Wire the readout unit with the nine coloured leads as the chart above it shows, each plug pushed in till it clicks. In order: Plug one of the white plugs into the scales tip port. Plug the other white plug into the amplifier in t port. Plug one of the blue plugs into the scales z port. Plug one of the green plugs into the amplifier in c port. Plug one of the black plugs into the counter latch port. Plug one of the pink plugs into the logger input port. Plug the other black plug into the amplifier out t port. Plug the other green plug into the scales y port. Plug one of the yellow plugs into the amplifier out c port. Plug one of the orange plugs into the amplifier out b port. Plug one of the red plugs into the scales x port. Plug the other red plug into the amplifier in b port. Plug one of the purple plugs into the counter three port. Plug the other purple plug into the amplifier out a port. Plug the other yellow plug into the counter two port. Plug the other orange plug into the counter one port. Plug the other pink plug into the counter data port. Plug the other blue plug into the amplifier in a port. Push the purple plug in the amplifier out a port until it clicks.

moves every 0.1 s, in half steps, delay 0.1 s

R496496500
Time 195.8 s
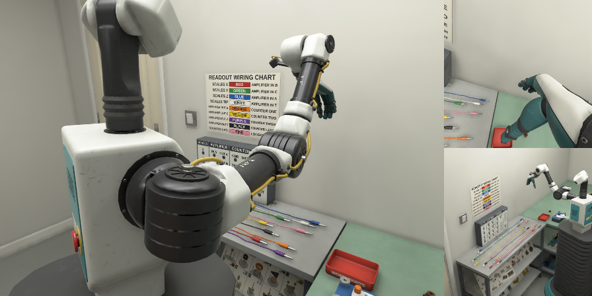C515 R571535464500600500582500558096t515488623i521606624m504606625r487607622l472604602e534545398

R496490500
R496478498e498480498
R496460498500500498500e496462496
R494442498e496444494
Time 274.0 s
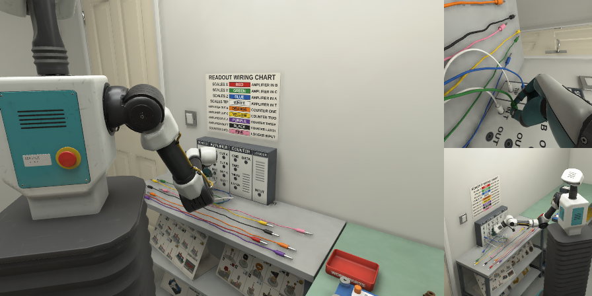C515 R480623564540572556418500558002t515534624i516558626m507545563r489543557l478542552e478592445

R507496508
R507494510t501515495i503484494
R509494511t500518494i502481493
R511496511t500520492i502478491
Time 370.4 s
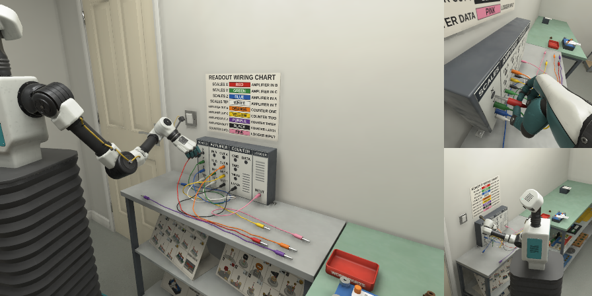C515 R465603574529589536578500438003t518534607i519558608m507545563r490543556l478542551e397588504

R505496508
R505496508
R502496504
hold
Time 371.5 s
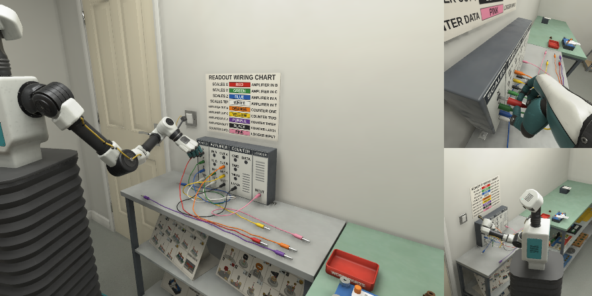C515 R467604576529589536578500437003t518534607i519558608m507545564r490543556l478542551e397586507

R496496498
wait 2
R500496500
R502496504502498500500t501508496i501494497m500499501r500500501l501500501
R504496506t501511494i501491495m500499500
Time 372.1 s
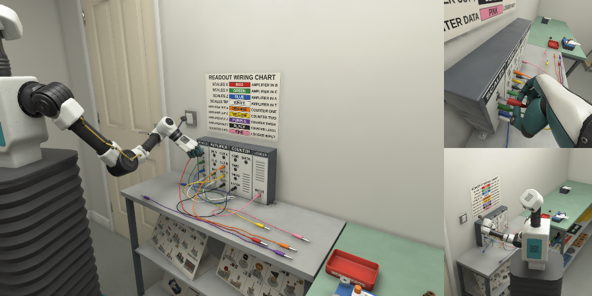C515 R466603576529589536578500437003t518534607i519558608m507545564r490543556l478542551e397586507

R505496508
R505494510m500500499r500500499l500500499
R507494514t502512494i502489494
R507494516t503514493i503487493
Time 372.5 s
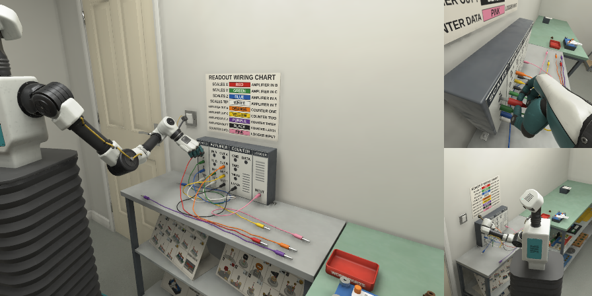C515 R468603577529589536578501438001t517535606i518558607m507544564r490543557l478542552e397586508

R507496518t503516491i503485491
R505494516t504518489i504483489
R507494518t504520488i504481488
R512494523t505521488i505480487
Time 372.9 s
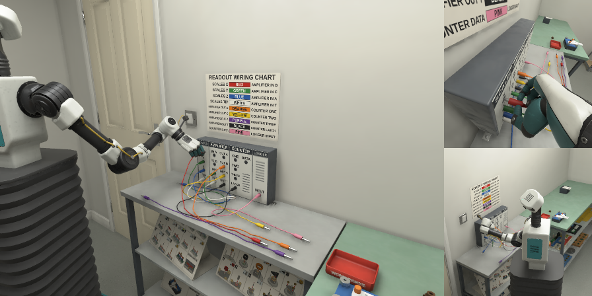C515 R469603579528589536578501437001t516535605i518558607m507545563r490543556l478542551e397585511

R514492529
R514494525t505520488
hold
hold
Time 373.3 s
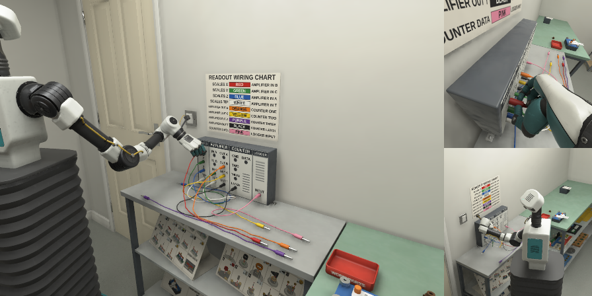C515 R470603581528589536578501437000t516536605i518558608m507545563r490543556l478542551e397583514

hold
R496494502
R492494493
R492496493500498500500
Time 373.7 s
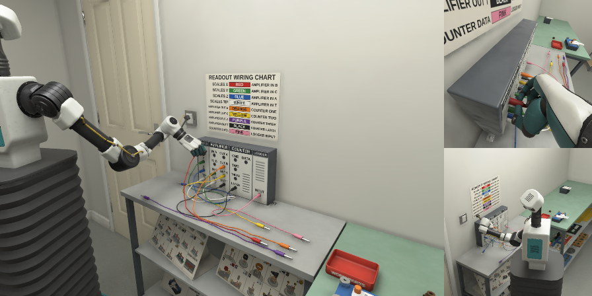C515 R470603581529588537578501438000t516536606i518558608m507545563r490543556l478542551e397584513

Rt503519488i504481487m500501499
R494494496t503517490i504483489
Rt502513492i503486491r500501499
Rt502515491i503484490
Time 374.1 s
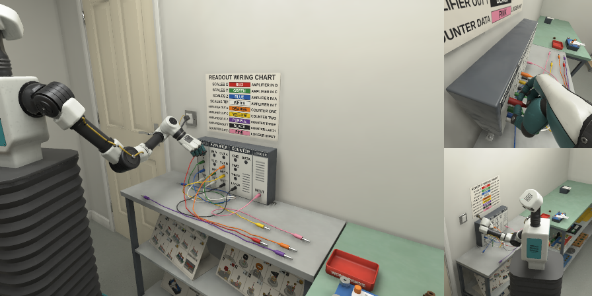C515 R470603581528589537579501438001t517536606i518558608m507546562r490543556l478542551e397584512

hold
Rt500507497i501493497
R494494494t499499500i499500500r500499500
Rt499497500i499503500
R496494494t500495499i499504499
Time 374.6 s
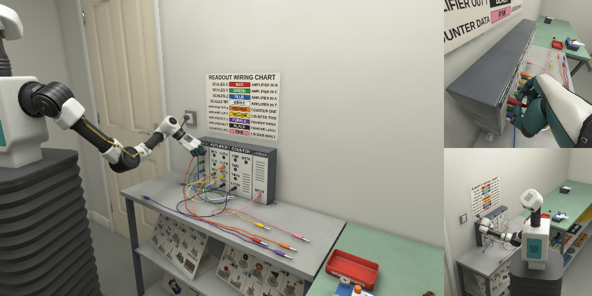C515 R470603581528589537579501438003t517535606i518560609m507546562r490543556l478542551e397584512

R493486492t500493501i499507498m500499504r500498502l500499503
R489476489t500495500i499505499m500499506r500498506
R482460477r500499505l501498506
R474444468m500500506r500500503
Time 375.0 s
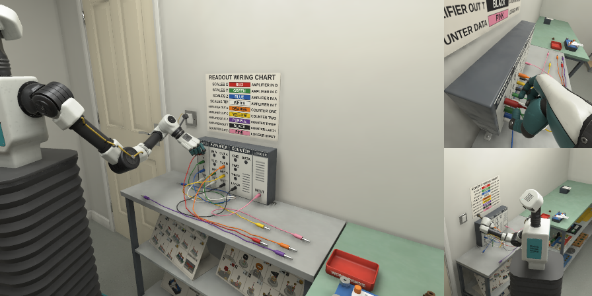C515 R468600579528589537579501438012t517528606i517566607m507544567r490541559l478541553e397585510

R463430462496496498500i500499500m500500505r500500502l500500503
R454428463490490499500m500499505r500500502l500500502
R448438473478480499500r500500502
R447456489468472498500r500500502
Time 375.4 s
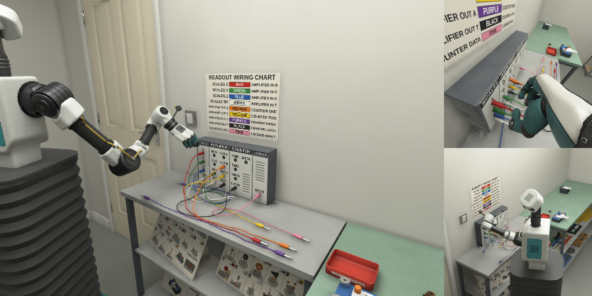C515 R461588572527590534581497442012t517528606i517565607m507544573r490541563l478540558e399585506

R446472505462464496500r500500502l501500501
R445482516458460497500r500500502
R449486517458458497500r500500502l500500501
R453488515456458497500
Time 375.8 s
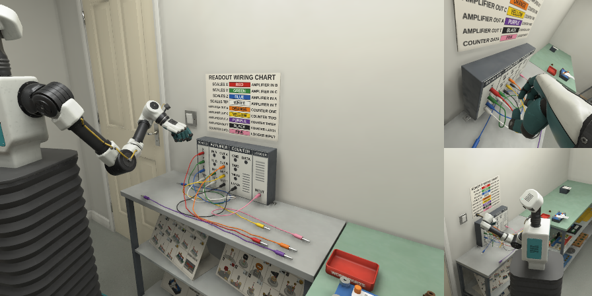C515 R450583572523596516593483467012t517528606i517565607m507543574r490541565l479539559e393587511

R457490513456458495500
R459490513456458495500
R459492513458458497500
R461492513458458497500
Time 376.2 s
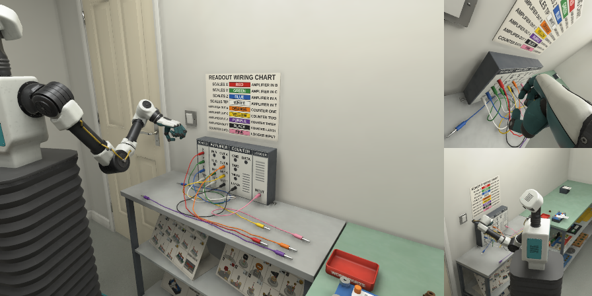C515 R442581574525597493597475501012t517528606i517565607m507543574r490541566l478539559e384589517

R461492513456458497500
R461492511458460497500
R470494506470470498500
hold
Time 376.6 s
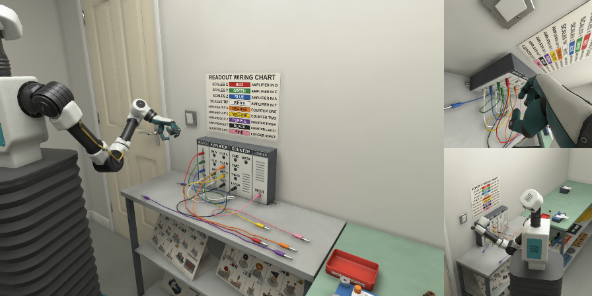C515 R435580576532591473591479535012t517528606i517565607m507543574r490541566l478539559e376589522

R496496498
hold
hold
hold
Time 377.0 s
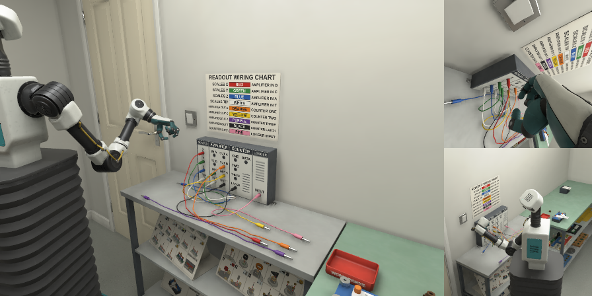C515 R435580576533590471590480538012t517528606i517565607m507543574r490541566l478539559e374589522

B498498500
B496494501
B494491501
B492487502
B489484502
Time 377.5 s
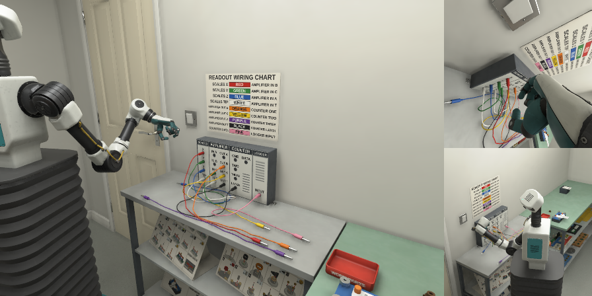C515 R436580575533590471590480539012t517528606i517565607m507543574r490541566l478539559e376589520

B487481502
B485478503
R496496498 B483475503
B481472504
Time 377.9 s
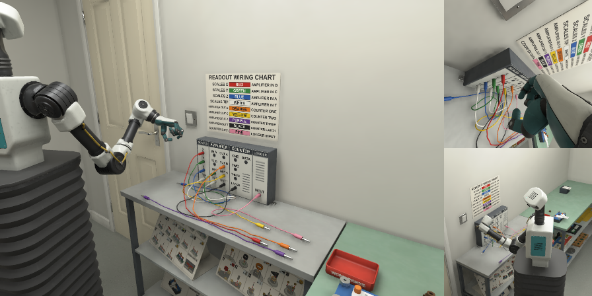C515 R442580569533590471590480539012t517528606i517565607m507543574r490541566l478539559e382589514

B479470504
B478468504
B476465504
B475463505
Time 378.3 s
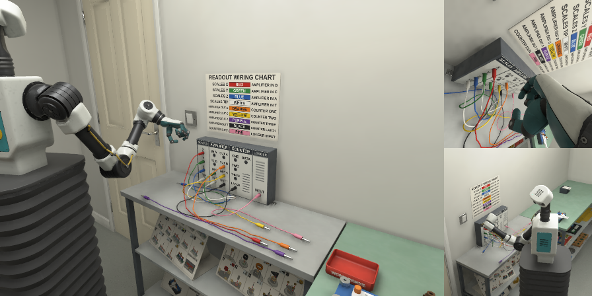C515 R451580559533590472589480540012t517528606i517565607m507543574r490541566l478539559e392589504

B474462505
B473461505
B472459505
B472458505
